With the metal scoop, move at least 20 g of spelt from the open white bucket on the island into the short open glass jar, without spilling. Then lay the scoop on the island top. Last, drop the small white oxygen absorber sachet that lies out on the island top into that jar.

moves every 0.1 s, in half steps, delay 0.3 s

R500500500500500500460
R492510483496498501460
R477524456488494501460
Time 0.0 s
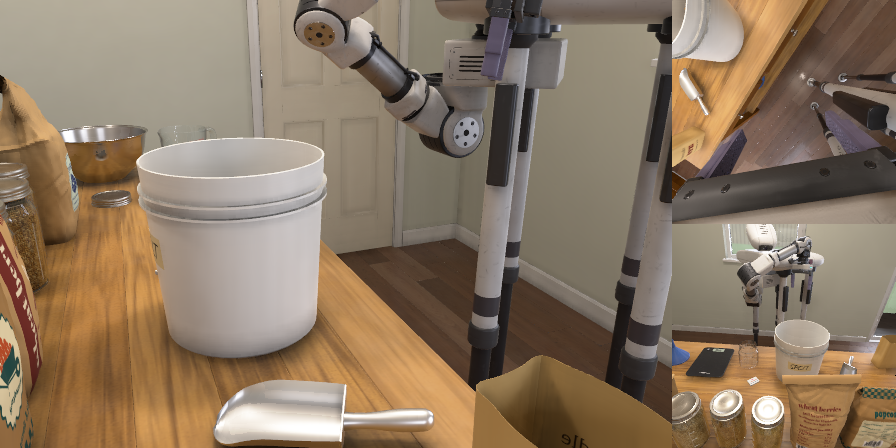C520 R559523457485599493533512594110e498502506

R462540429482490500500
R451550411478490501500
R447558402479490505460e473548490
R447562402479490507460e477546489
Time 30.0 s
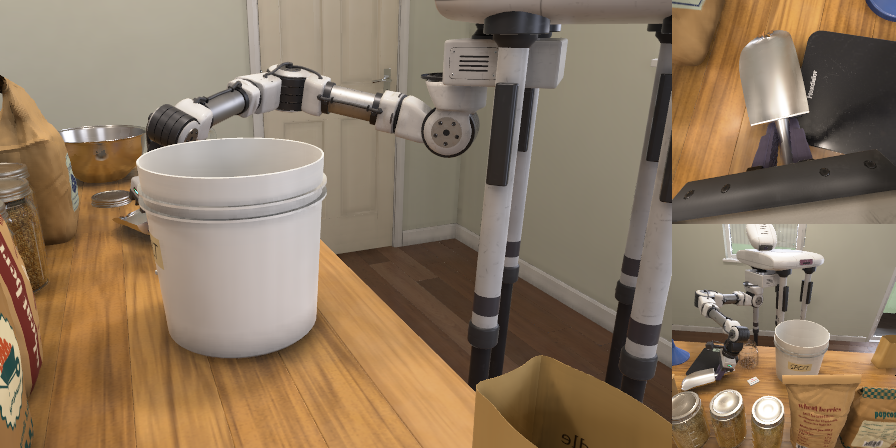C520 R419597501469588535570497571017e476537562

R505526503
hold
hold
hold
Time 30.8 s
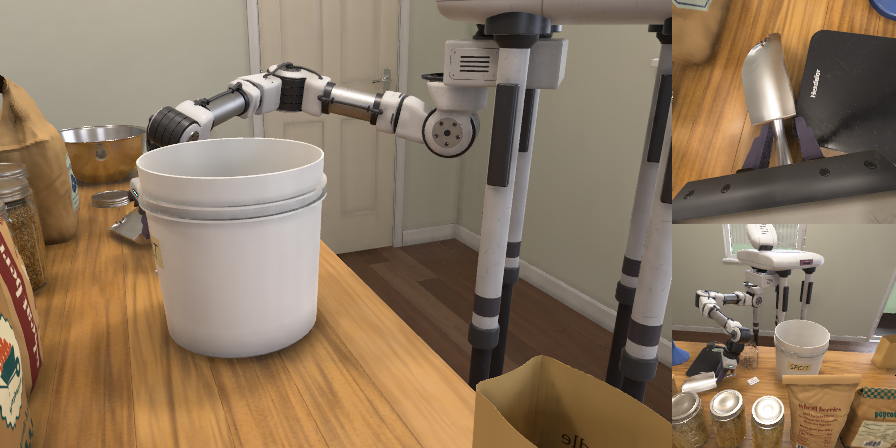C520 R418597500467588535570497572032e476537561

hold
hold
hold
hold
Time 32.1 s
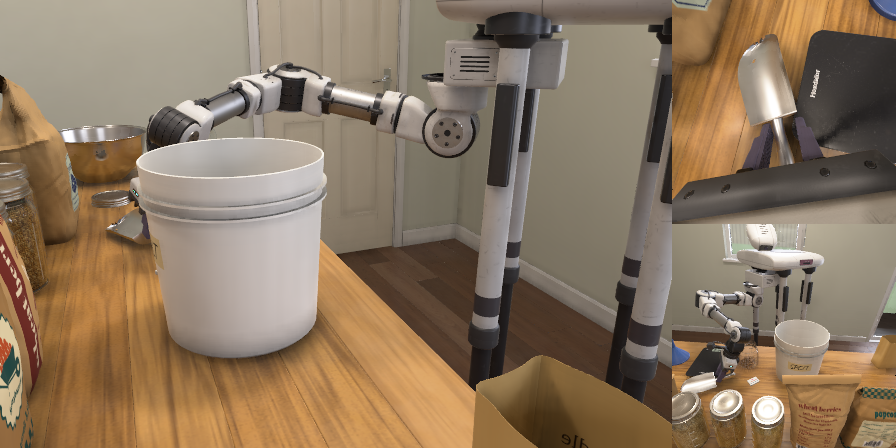C520 R418597500468588535570497572032e476537561

hold
R498514499498500499500
R491500490500500500468
R491498490
hold
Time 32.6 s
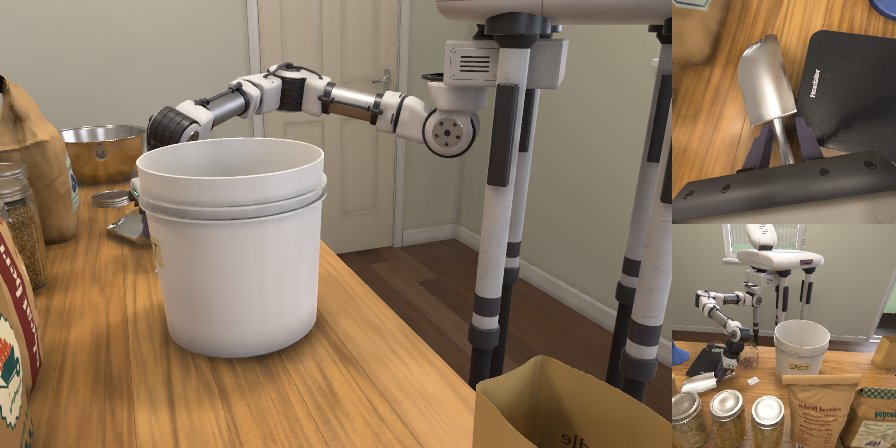C520 R418597500468588535570497572032e476537561

hold
hold
hold
R500500498500502500500
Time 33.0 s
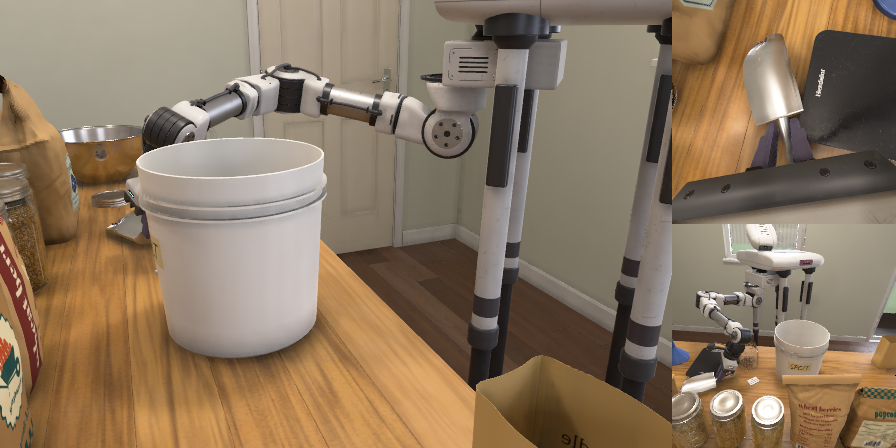C520 R417597498468588535570497572016e476537559

R493494496500506500500
R487490491500514500500
R477492481500526502500
R471498474500534502500
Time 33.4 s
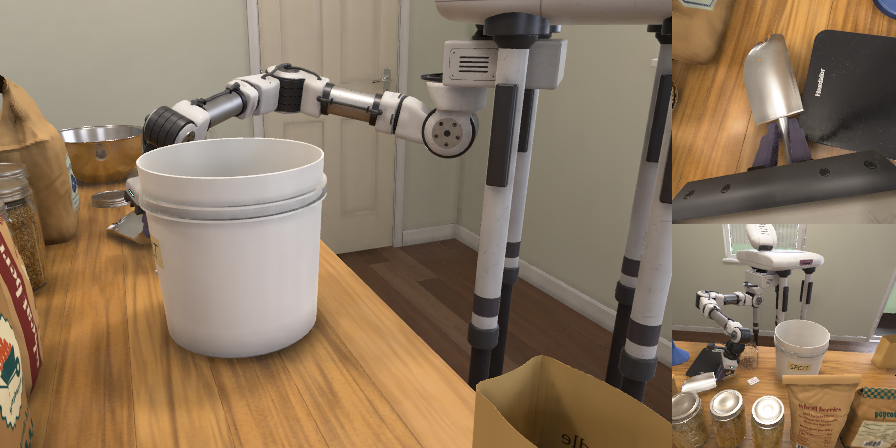C520 R417597498468588535570497571016e476537559

R467504473500534502500
R472508478500530502500e494510435
R482514486500518502500
R492514494500508500520
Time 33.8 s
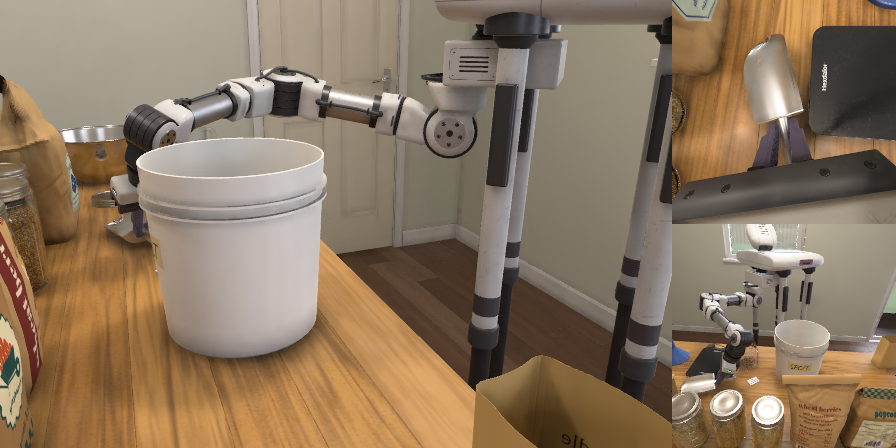C520 R413596495474588540581497559016e474539550

hold
R500510500
hold
hold
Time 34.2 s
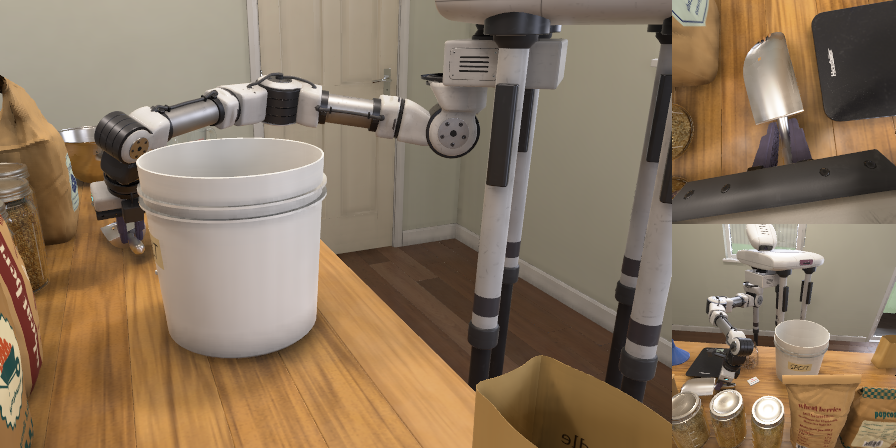C520 R409597492480588544589497546016e473541540

hold
hold
hold
hold
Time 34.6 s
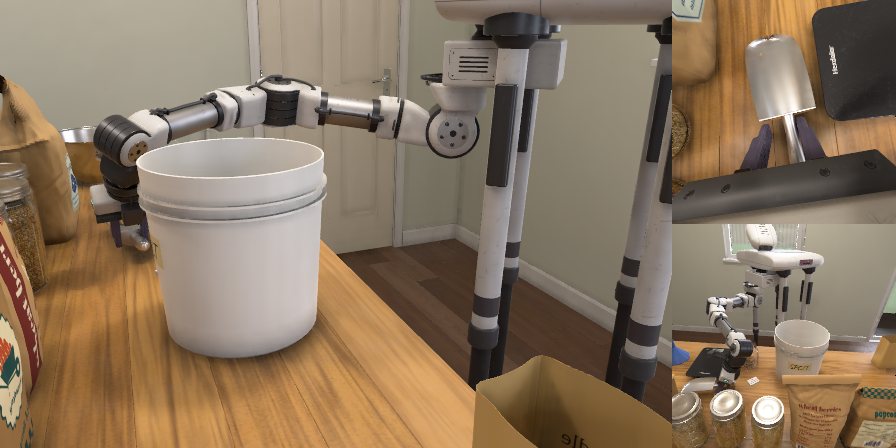C520 R409599492480588544589497546036e473542541

hold
hold
hold
hold
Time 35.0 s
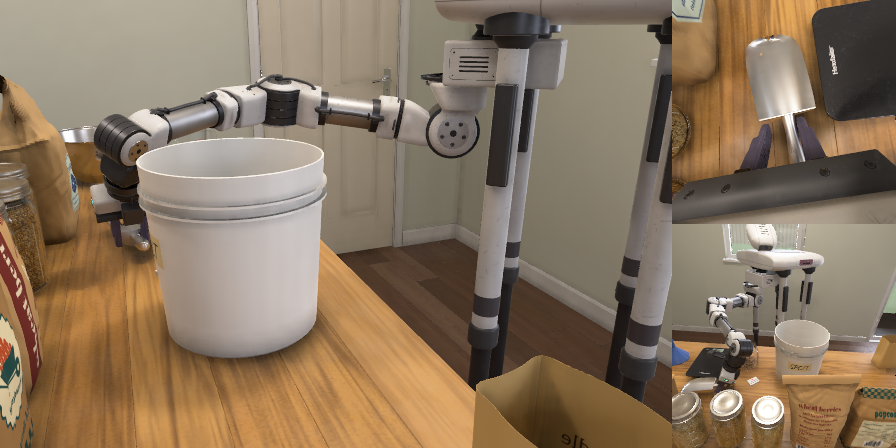C520 R409599492480588543589497546036e473542541

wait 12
R505480497
R508458492498500500519
R511444485496498501500
R512446481490492502500
R516462473481482505500
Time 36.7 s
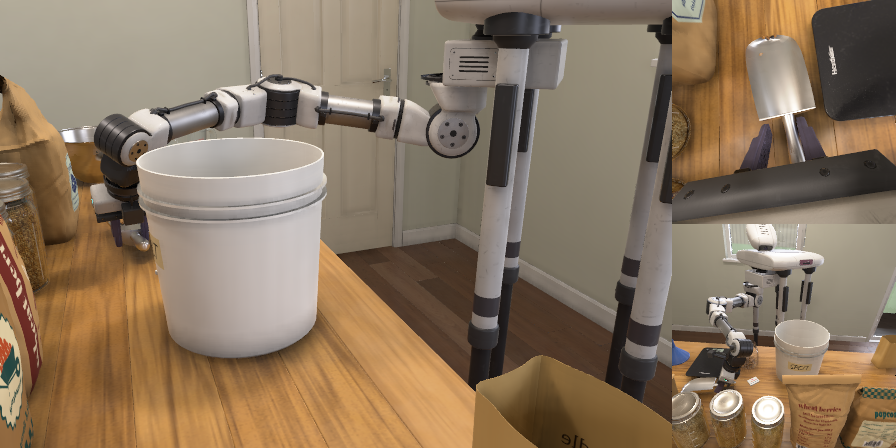C520 R410596491480588543588497547036e473540541

R525478467470474505500e507484562
R537490458465464500500
R547494447464458495500
R557496440467456483500
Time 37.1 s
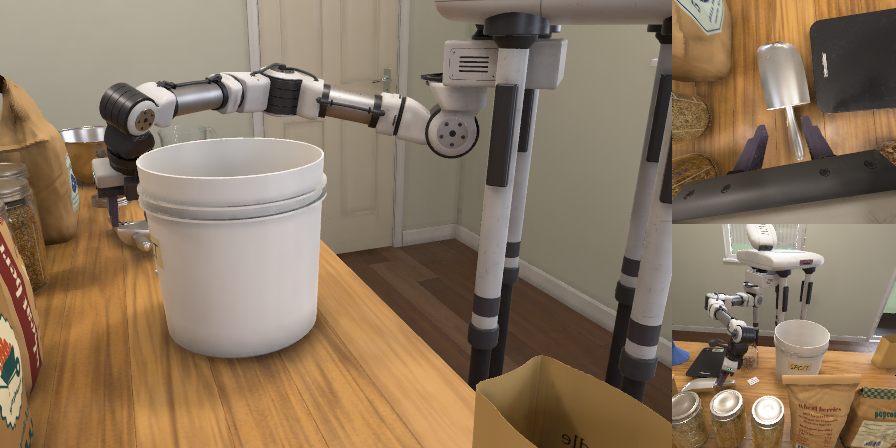C520 R412587488476590536585502552054e474536544

R565498438474458471500
R568500442485462463500e495524487
R562506450492466459500e491520465
R549522463497474462500
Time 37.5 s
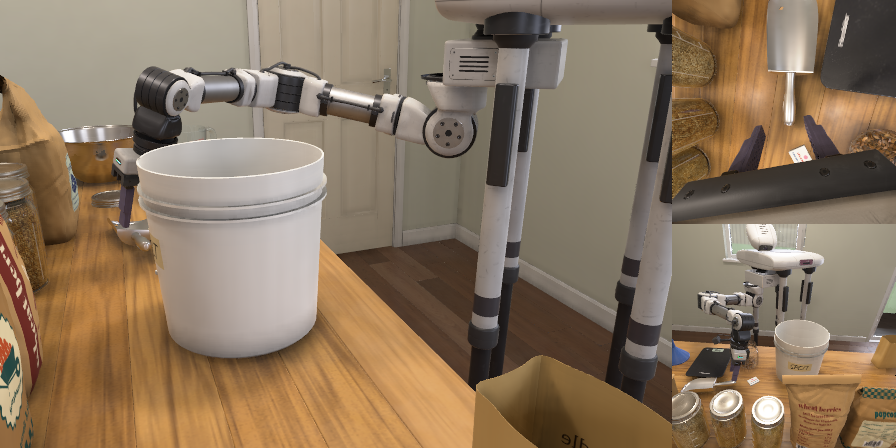C520 R423585476476597503567514573055e475540556

R535542475499482471500
R519556487500490484500
R509556496
R502536500
